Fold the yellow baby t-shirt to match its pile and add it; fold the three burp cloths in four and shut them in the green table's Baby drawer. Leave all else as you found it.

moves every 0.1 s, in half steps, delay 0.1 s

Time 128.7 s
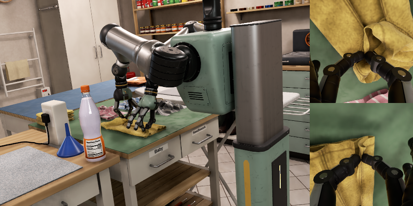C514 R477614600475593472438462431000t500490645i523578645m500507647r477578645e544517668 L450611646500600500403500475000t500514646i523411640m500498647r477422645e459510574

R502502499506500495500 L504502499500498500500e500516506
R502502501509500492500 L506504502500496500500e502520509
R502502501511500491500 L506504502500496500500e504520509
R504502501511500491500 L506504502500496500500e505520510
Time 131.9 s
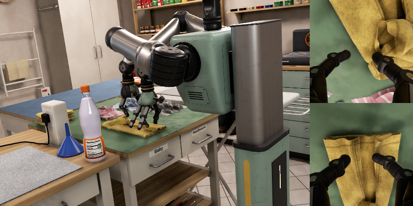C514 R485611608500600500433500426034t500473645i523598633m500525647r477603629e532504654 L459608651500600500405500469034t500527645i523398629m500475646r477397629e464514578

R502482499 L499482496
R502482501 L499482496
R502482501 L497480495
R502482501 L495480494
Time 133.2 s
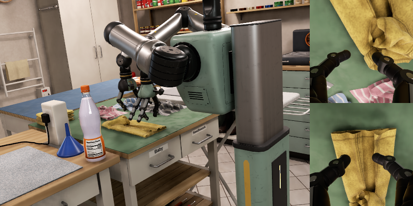C514 R485603609500600499433500426034t500473645i523598633m500525647r477603629e535499654 L457600650500600500405500469034t500527645i523398629m500475646r477397629e463509576

Li500506505
Li500506505r500506505
Li500506505r500506505
Li500506504r500506505
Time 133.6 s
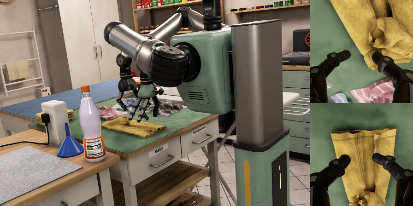C514 R485603609500600500433500426034t500473645i523598633m500525647r477603629e535499654 L457600649500600500405500469034t500527645i523405635m500475646r477403634e463509576

Li500506504r500506505
Li500507504r500506504
Li500507504r500506504
Li500507504r500507504
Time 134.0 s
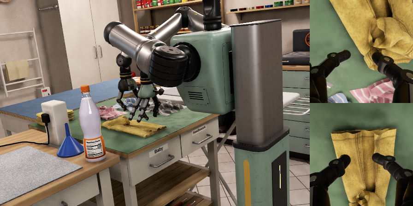C514 R485603609500600499433500426034t500473645i523598633m500525647r477603629e535499654 L457600649500600500405500469034t500527645i523412640m500475646r477410640e463509576

Li500507504r500507504
Li500507503r500507504
R501498498502498501500 Li500507503r500507504
R504498499502492501500 L496498493500496500500i500507503r500507503
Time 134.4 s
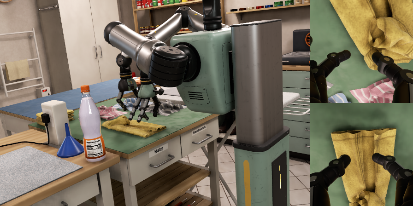C514 R485603609500600500434500425034t500473645i523598633m500525647r477603629e535499654 L457600649500600500405500469034t500527645i523422645m500475646r477419645e463509576

R508498500501484502500 L491498487500492500500i500507503r500507503
R510498503499476502500 L487500482502490501500i500507503r500507503
R513500504499472502500e515492506 L486500477502490501500i500507503r500507503
R513500504501470504500 L484500477500488500500i500507502r500507503
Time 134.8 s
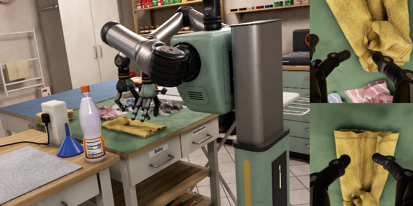C514 R487603610498600500447499415034t500473645i523598633m500525647r477603629e537498655 L454601646500600500407500463034t500527645i523429648m500475646r477427648e459508573

R513498504501468504500 L485498479500486500500i500507502r500507503
R513500504501468504500 L487500482500486500500i500507502r500507502
R513500504501468504500 L487502482500488500500i500507502r500507502
R512500503501468502500 L487502482500488500500i500507502r500507502
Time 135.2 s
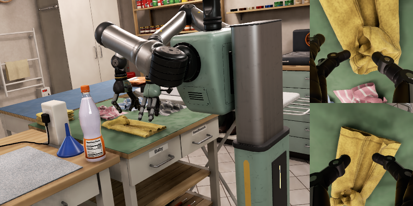C514 R489603611495600500466498406034t500473645i523598633m500525647r477603629e540497657 L451601643500600500411500454034t500526645i523436650m500475646r477435651e456508570

R510500503501468502500 L488500484500486500500i500507502r500507502
R512500501501468504500 L490502485500486500500i500507501r500507502
R512500501501468504500e515494506 L491504487500488500500i500507501r500507501
R512500503501468502500 L493502490500488500500i500507501
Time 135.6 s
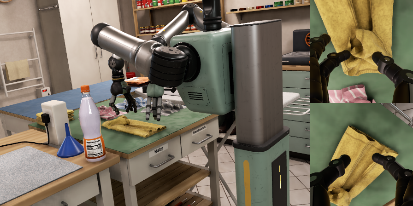C514 R492604612492600498494498400034t500473645i523598633m500525647r477603629e544496659 L448602640500600500417500445034t500527645i523445652m500475646r477443653e452509567

R508500502501468502500 L496502491500488500500i500507501r500504500
R508502500501470504500 L498504491500486500500i500507501r500504500
R508502500501470504500 L498504493500488500500i500508501r500504500
R508502500501468504500 L499504496500490500500r500504500
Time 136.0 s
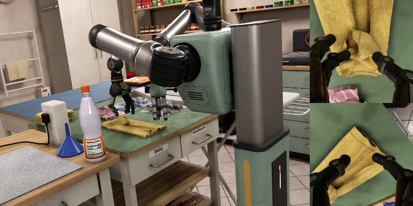C514 R493604613490599497518499402034t500473645i523598633m500525647r477603629e547496661 L447603638500600500422500437034t500527645i523453653m500475646r477449653e450510566

R508502500500468506500 L501506498500494500500i500505500r500504500
R509502498502468507500 L501510498500496500500r500504500
R509504498502470507500e511498505 L503512497r500504500
R506504500502470507500 L503514497500496500500i500502500r500504500
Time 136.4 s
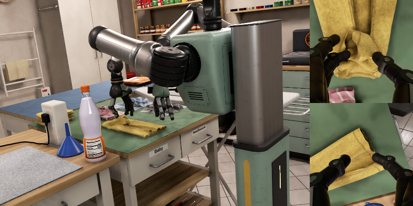C514 R495605613486599495541501409034t500473645i523598633m500525647r477603629e550496662 L447605638500600500425500434034t500527645i523458653m500475646r477453653e450512566

R506506500502468509500 L501518498
R504506499502468509500 L502520499502498501500r500503500
R506506500502470507500 L504520499502498501500r500503500
R507506498502472507500 L504520499500498500500i500501499
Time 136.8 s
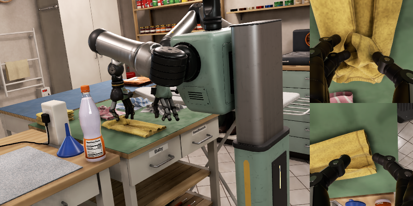C514 R496607614482598492561505421034t500473645i523598633m500525647r477603629e553497665 L447610638500600500426500433034t500527645i523459653m500475646r477457653e449515567

R505506497502476507500 L504518501500498500500
R502504499503480505500 L504514501500498500500i500501499r500502500
R503502497501486502500 L502510499i500502499e506506508
R501500496499494502500 Li500503499e505498504
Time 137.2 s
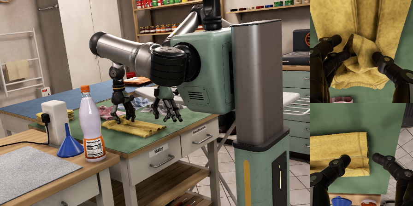C514 R496608613480597491572509432034t500473645i523598633m500525647r477603629e555498666 L448613639500600500427500432034t500527645i523461652m500475646r477459653e450517568

R501500498 Li500503499r500501499
Li500504499
Lr500501499
Li500503499r500502499
L501500498i500503499r500503499
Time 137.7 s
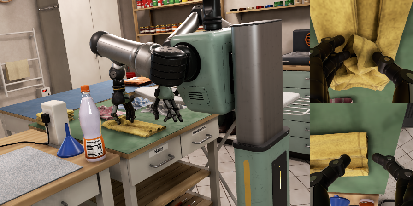C514 R496608614479597490573509432034t500473645i523598633m500525647r477603629e555499667 L448613639500600500427500432034t500527645i523465651m500475646r477460652e450516568

L501504498i500503499r500503499
L501506496i500503499r500503499
L501506496i500503499r500503499
L501504496i500503499r500503499
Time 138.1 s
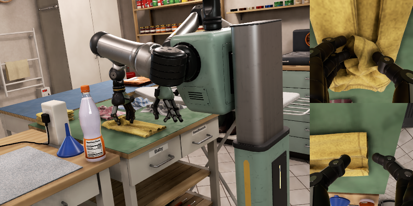C514 R496608614479597490573509432034t500473645i523598633m500525647r477603629e555499667 L448614639500600500427500432034t500527645i523469650m500475646r477464651e450517568

L501504498i500503499r500503499
L501506498i500503499r500503499
L503506497r500503499
L501506496i500502499r500503499
